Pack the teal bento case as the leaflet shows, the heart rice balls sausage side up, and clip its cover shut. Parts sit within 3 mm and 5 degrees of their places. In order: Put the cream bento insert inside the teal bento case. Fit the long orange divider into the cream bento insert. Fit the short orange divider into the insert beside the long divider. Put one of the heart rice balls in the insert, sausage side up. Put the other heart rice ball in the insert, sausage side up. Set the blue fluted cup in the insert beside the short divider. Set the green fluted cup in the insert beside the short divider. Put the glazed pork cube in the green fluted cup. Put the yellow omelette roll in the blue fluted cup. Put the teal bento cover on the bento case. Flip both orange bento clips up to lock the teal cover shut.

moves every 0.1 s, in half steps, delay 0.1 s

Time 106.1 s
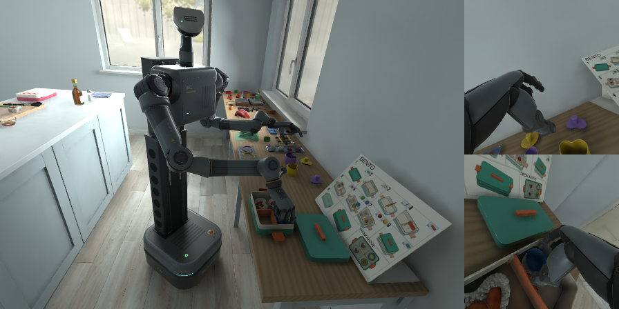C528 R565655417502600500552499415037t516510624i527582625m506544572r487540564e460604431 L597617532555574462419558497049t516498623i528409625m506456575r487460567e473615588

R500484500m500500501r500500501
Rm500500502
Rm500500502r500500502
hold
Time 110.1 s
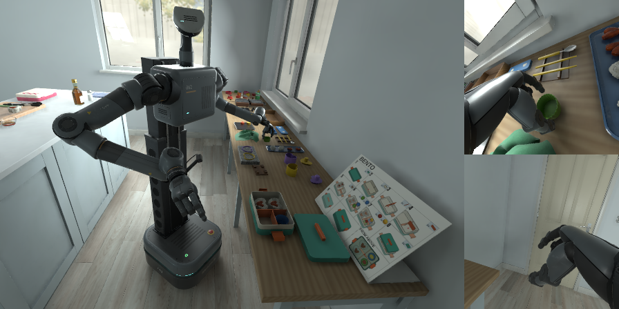C528 R487616374555574462503453412037t517510624i527583625m506544575r487540567e372578425 L582659639500600500423500436043t517494624i527413625m506456575r487460567e474590619

hold
Lt500499500i500502500
Lt500493500i499508500
Lt500498500i500503500
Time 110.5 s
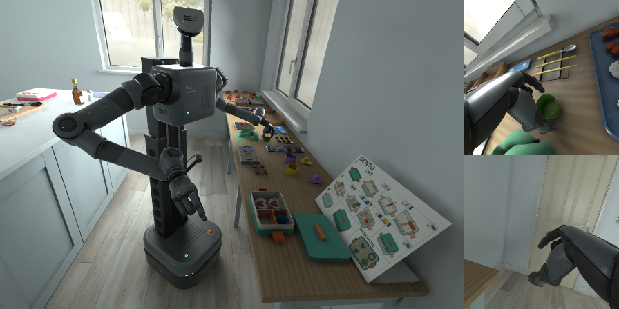C528 R487616374555574462503453412037t517510624i527583625m506544575r487540567e372578425 L582659639500600500423500436042t517494624i527414625m506456575r487460567e475590619

Lt500497500i500503500m500500499r500500499
Lt500501500i500502500m500500501r500499500
Lt500498500i500505500m500500501r500500501
Lt500497500i500505500r500500501
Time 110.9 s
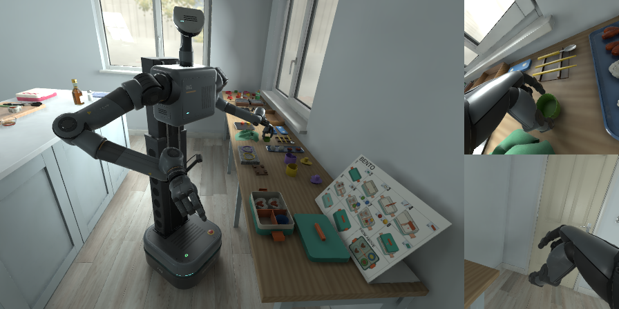C528 R487616374555574462503453412037t517510624i527583625m506544575r487540567e372578425 L582659639500600500423500436036t517490624i527419625m506456575r487459566e475590619

Lt500496500
Lt500499500m500500499
Lt501497500i500504499m500500497r500500498
Lr500500497
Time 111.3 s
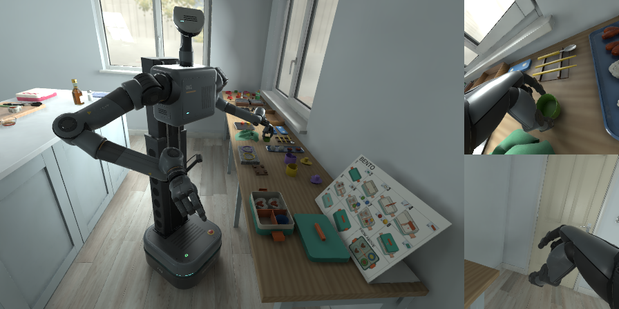C528 R487616374555574462503453412037t517510624i527583625m506544575r487540567e372578425 L582659639500600500423500436034t517489624i526422625m506456575r487460567e475590619

Lt501496500i500505500m500500497
Lt500496500i500504500m500500497r500500497
Lm500500497r500500497
hold
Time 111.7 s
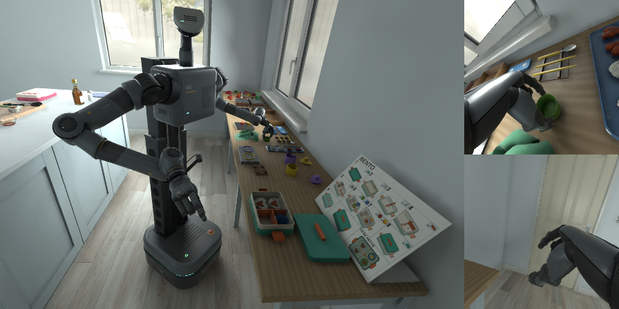C528 R487616374555574462503453412037t517510624i527583625m506544575r487540567e372578425 L582659639500600500423500436033t517489624i526423625m506456571r487460563e475590619

L500496500
L499476499
L499454499e494476516
R500500500 L499438499e494468519
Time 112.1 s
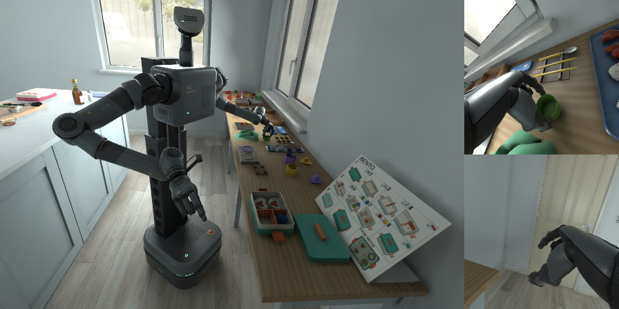C528 R487616374555574462503453412037t517510624i527583625m506544575r487540567e372578425 L582656639500600500423500436033t517489624i526423625m506456570r487460562e474589620

L498432490e491468516
L493432459500508500500
L488442423499514501500e477496499
L482462393500520500500e476520484
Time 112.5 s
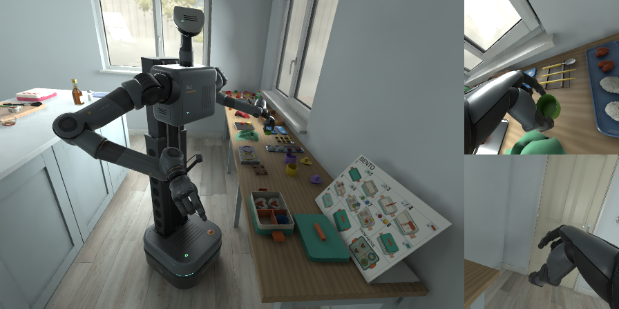C528 R487616374555574462503453412037t517510624i527583625m506544575r487540567e373578425 L581641633500600501421501439033t516489624i526423625m506456570r487460562e471583623

L481484376500522500500
L481498371499524501500
L481502371499524501500
L481502371500524500500e507512493
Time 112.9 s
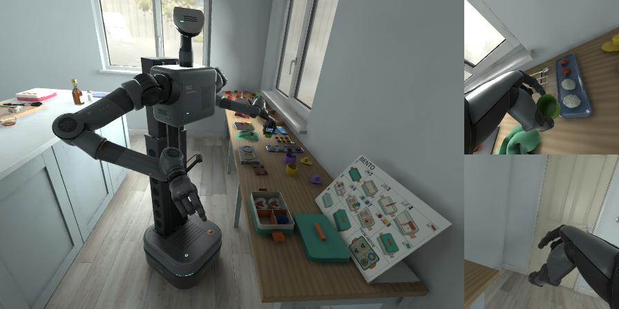C528 R487616374555574462502453412037t517510624i527583625m506544575r487540567e372578425 L577638610500600501413500451033t516489624i526423625m506456570r487460562e468586620

L480500368499524499500e515512495
L479500370497524500500e525514496
L479500370499526501500
L481500371499526501500
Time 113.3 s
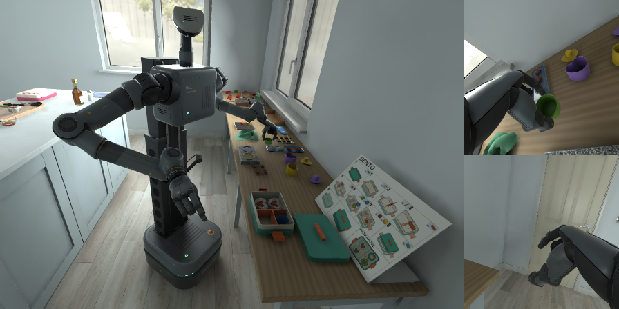C528 R487617374555574462502453412037t517510624i527583625m506544575r487540567e373578425 L573638582501600500406501467033t516489624i526423625m506456570r487460562e471589619

L479500372499524501500
L479500372499524501500e560534481
L481500371497524500500e568536475
L481500371497524500500e570540463
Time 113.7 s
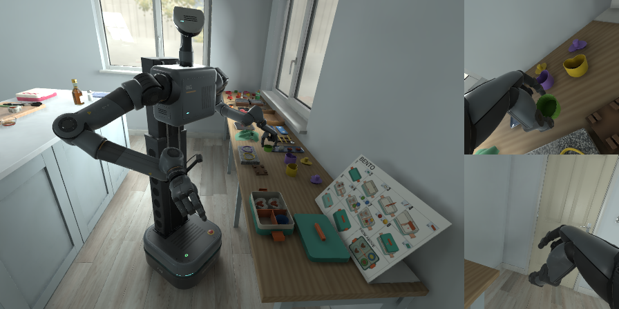C528 R487616374555574462502453412037t517510624i527583625m506544575r487540567e373578425 L569638554500600501401500485033t516489624i526423625m506456570r487460562e482596615

L481500371500524500500e571544450
L481500371500524500500e570544439
L481500371499524501500e567544431
L479500372499524501500e563540422
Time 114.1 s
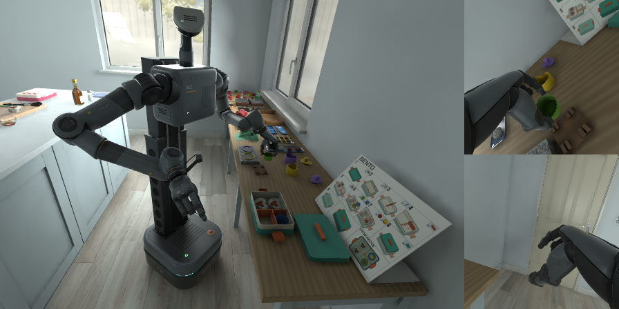C528 R487616374555574462503453412037t517510624i527583625m506544575r487540567e373578425 L564638522501600501400501505033t516489624i526423625m506456570r487460562e497605605

L479500372499524501500e559536416
L481500371499526501500e554530412
L481500371499526501500e550522408
L481500371497524500500e544516405
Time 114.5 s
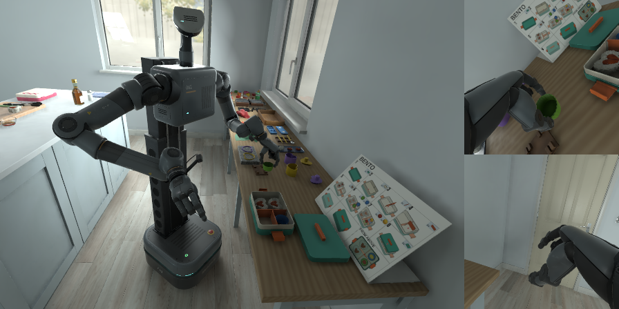C528 R487616374555574462502453412037t517510624i527583625m506544575r487540567e373578425 L561638498500600501402500521033t516489624i526423625m506456570r487460562e511613586

L479500372497524500500e538510403
L479500372497524500500e534504402
L479500370499524501500e529496400
L481500371499524501500e525488399
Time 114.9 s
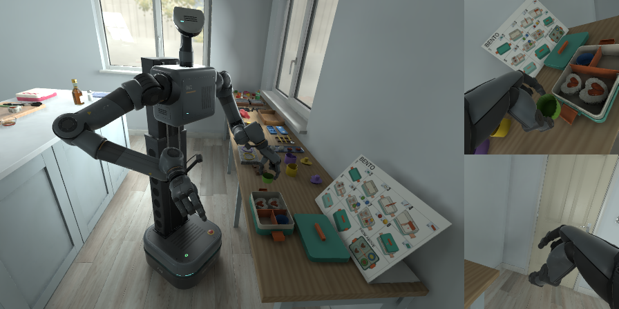C528 R487616374555574462502453412037t517510624i527583625m506544575r487540567e373578425 L556638466501600500409500541033t516489624i526423625m506456570r487460562e520616565

L481498371497524500500e521482401
L479500370497524500500e524472404
L478502371497526500500e537456407
L481508379497524500500e549440415
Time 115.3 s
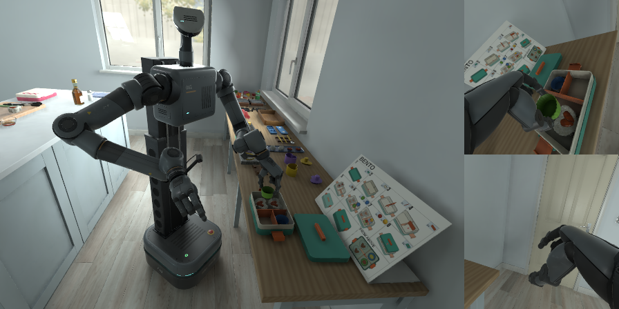C528 R487616374555574462502453412037t517510624i527583625m506544575r487540567e373578425 L552638438501600500418500557033t516489624i526423625m506456570r487460562e525611543

L483514392499520501500e546436423
L491524425499514501500e522456445
L496528459e501484472
L498520485496502502500
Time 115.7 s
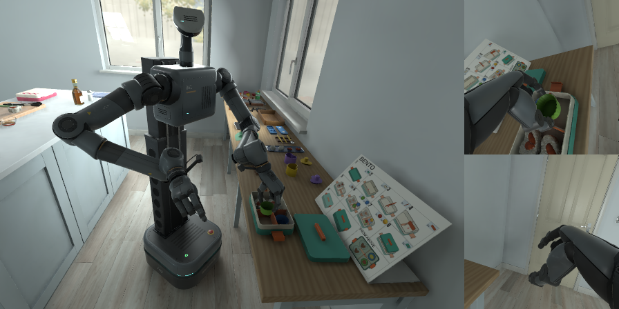C528 R487617374555574462502453412037t517510624i527583625m506544575r487540567e372578425 L549642418501600501426500567033t516489624i526423625m506456570r487460562e533599526

L498508496
hold
L500502500
hold
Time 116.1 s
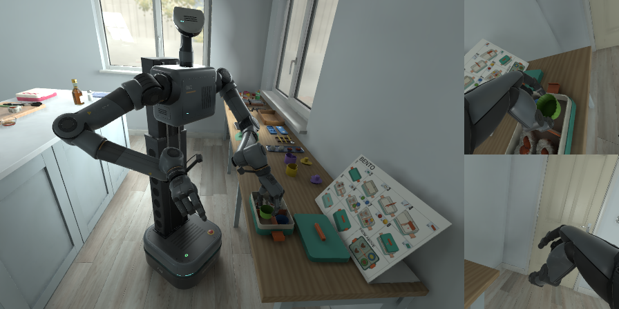C528 R487616374555574462503453412037t517510624i527583625m506544575r487540567e372578425 L549644417501600499426501567033t516489624i526423625m506456570r487460562e533599525

hold
L503512503
L507526504501502501500
L507538504
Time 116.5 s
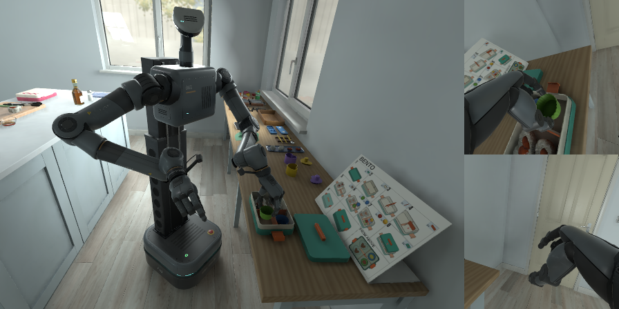C528 R487617374555574462503453412037t517510624i527583625m506544575r487540567e373578425 L549646417500600499426501567033t516489624i526423625m506456570r487460562e532600525

L501540501
L500534500
L500526500
L499522501
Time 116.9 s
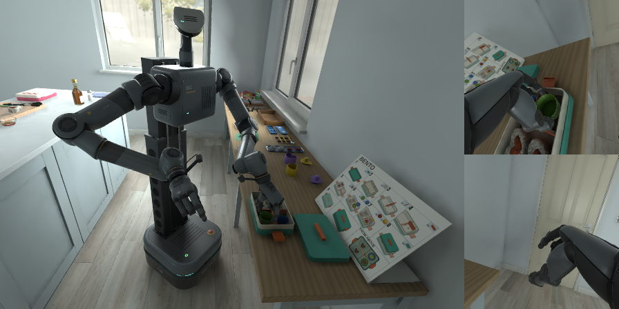C528 R487617374555574462503453412037t517510624i527583625m506544575r487540567e373578425 L550653417500600500427500568033t516489624i526423625m506456570r487460562e531601525

L499518501t501497500i500503500r500499500
L500510500t500499500i500501500r500499500
Lt500501500i500499500r500501500
Lt500502500i500499500r500501500
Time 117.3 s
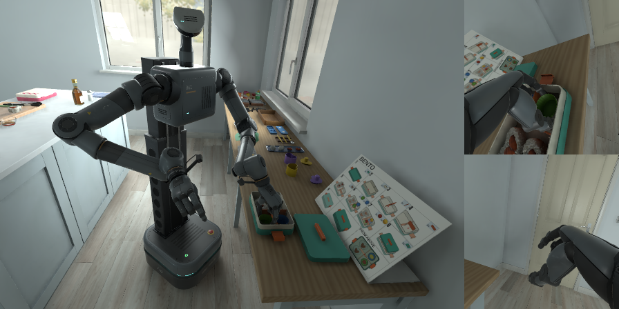C528 R487617374555574462503453412037t517510624i527583625m506544575r487540567e372578425 L550656417500600500427500568034t517490624i526422625m506456570r487459562e530602525

Lt500502500i500498500
Lt500502500i500498500
Li500497500m500500501r500500501
Lt500499500i500497500m500500503r500500502
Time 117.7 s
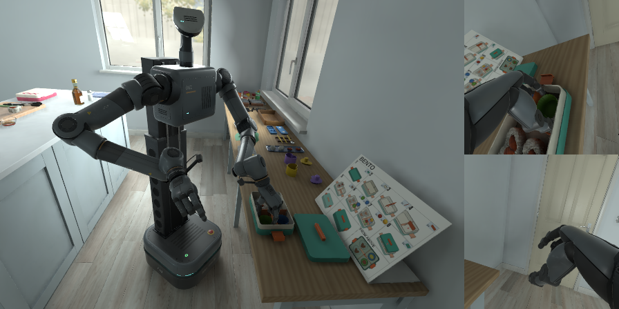C528 R487617374555574462503453412037t517510624i527583625m506544575r487540567e372578425 L550656417500600500427500568037t516492624i527420625m506456570r487460562e530602525

hold
Li500498500
L500498500t500499500r500500501
L500490500
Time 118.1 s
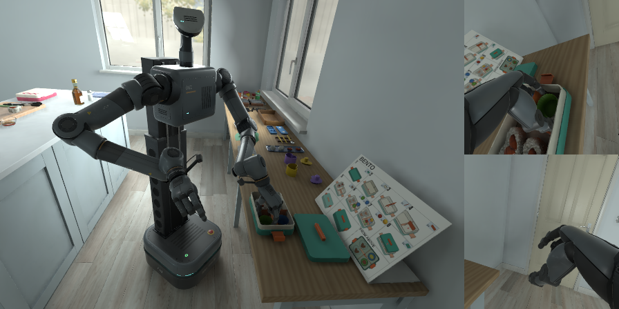C528 R487617374555574462503453412037t517510624i527583625m506544575r487540567e372578425 L550656417500600500427500568037t517491624i527418625m506456572r487460564e530602525

L500482500
L500484500m500500501r500500501
Lm500500502r500500502
hold
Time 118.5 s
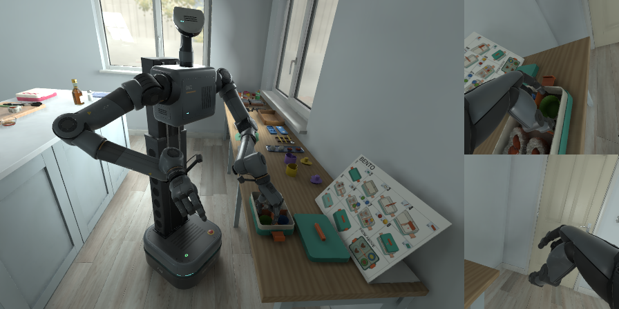C528 R487617374555574462503453412037t517510624i527583625m506544575r487540567e372578425 L550654417500600500427500568037t517491624i527417625m506456573r487460564e530601525

hold
L500478503r500500501
L503454508499498499500
L513438533494492495500e523500534
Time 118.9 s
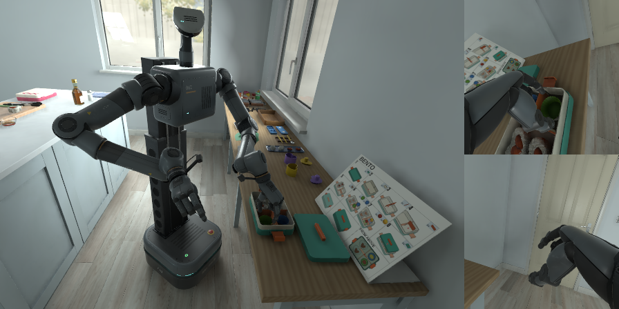C528 R487617374555574462503453412037t517510624i527583625m506544575r487540567e372578425 L550650417500600500426500568037t517491624i527417625m506456574r487460566e531601525

L524436561489486488500e528508562
L532446587482482481500
L538460603475478477500
L539468609467476477500
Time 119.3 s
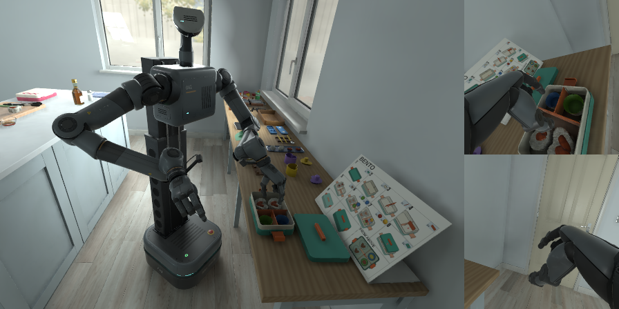C528 R487617374555574462503453412037t517510624i527583625m506544575r487540567e372578425 L555638431511599490421515559037t517491624i527417625m506456574r487460567e535603538

L539472609462476474500e490518630
L539474609460478473500e484508630
L539476609460478476500e475500625
L540478612462478480500e470490618
